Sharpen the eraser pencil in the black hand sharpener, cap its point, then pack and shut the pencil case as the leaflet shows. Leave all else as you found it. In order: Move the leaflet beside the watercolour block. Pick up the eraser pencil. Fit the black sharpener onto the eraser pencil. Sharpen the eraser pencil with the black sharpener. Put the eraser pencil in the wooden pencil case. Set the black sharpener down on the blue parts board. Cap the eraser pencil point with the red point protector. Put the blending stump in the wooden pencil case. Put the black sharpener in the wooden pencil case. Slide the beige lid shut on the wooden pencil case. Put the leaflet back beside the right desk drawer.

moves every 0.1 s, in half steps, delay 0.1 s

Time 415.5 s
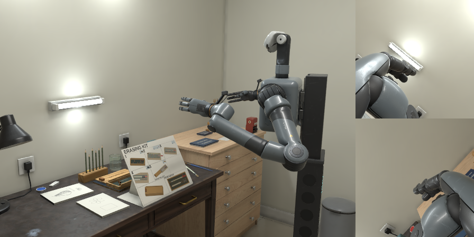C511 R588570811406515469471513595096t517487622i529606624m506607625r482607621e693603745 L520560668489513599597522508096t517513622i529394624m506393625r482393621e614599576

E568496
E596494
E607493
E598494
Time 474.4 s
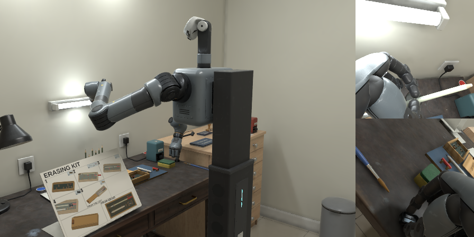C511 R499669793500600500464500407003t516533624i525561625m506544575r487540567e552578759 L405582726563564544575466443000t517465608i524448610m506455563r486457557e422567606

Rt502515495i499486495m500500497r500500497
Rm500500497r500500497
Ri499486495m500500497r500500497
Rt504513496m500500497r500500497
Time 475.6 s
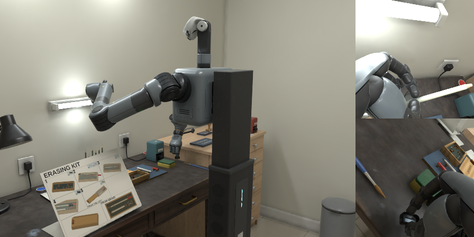C511 R500663792500600501464501407001t515534623i525560624m506545564r487542557e558576760 L407584728563564544575465443000t517465608i524448610m506455563r486457557e423568607

R517432484498508501500 L513516514
R505440487499520503500 L513516514502500499500
R492450488497534503500 L514516516
R483460490496546506500e552476499 L514518516
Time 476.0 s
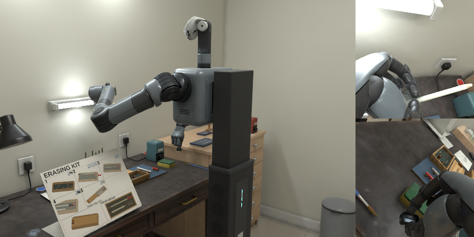C511 R502649789499600501454500411001t515534623i525560624m506545564r487542557e574571762 L410588731563563544574466443000t517465608i524448610m506455563r486457557e423570609

R475466494496554506500e550478495 L513516514
R473468494496558506500 L513516514
R473470494499558507500 L513516514
R473470493499558507500t505514496r500501500 L513516514
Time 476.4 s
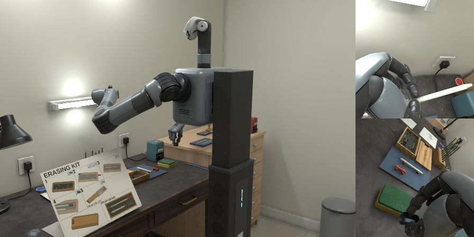C511 R496641787495600500422496437001t515534623i525560624m506545564r487542557e585567760 L412592734563563544575465443000t517465608i524448610m506455563r486457557e424572611

R473470493499558507500 L513516514502498499500
R473470494499558507500 L513516514
R473470493499558507500 L513516514
R473470493499558507500 L514516516
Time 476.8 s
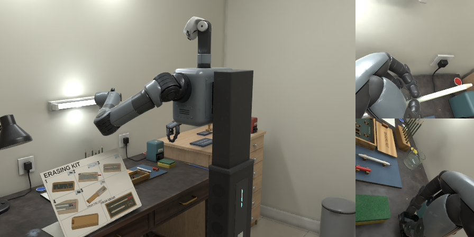C511 R490635786491600502403492477001t517534623i525560625m506545564r486543557e593562759 L415595737563563545575466443000t517465608i524448610m506455563r486457557e426574614

R472470491499556507500 L514516516
R471470489499556507500 L511516515
R472470491499558507500e507586451 L513516514
R473470494499560507500e491598445 L513516514
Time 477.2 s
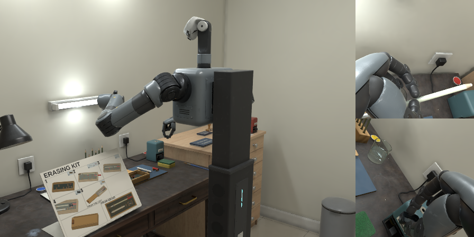C511 R484628784488599505403487519001t517534623i525560625m506545564r486543557e598564755 L418599741563563545575465443000t517465608i524448610m506455563r486457557e427576616

R473470494501558506500 L513516514
R466466493509552509500 L513516514501500497500
R460460489516546512500 L511518515
R449448483530534517500 L511518515
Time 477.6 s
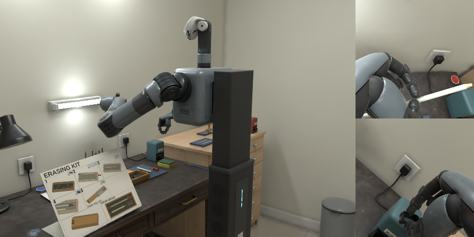C511 R477620782484598514419479555001t517534623i525560625m506545564r486543557e593583744 L421602744564562546574465443000t517465608i524448610m506455563r486457557e428578619

R440438479540522521500 L514514516
R435434477547514523500 L513516514
R432432476552510523500e439536477 L513516514
R430434476554510522500e438528484 L513516514
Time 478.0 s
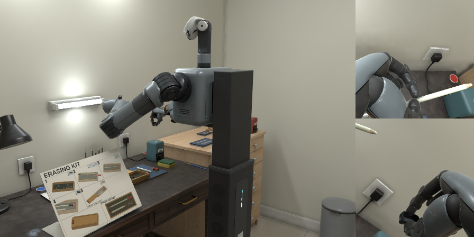C511 R463606779473585545434449556001t517534623i525560625m506545564r486543557e582596735 L424606748564562546574465443000t517465608i524448610m506455563r486457557e430579622

R432440476549510522500e435522487 L514516516
R441462471536506517500 L514516516
R457486471522502510500 L513516514502500499500
R472502477511502504500 L511512510
